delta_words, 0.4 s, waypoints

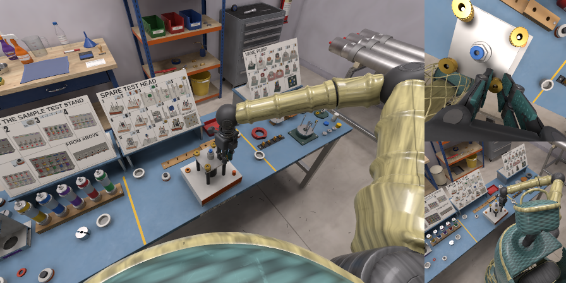R 55 686 530, 0 100 0, 76 0 65, 21. Head -16 48. Camera 894, 0 74 67, 100 0 0

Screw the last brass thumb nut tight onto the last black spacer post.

R near 1 cw 48 close 8
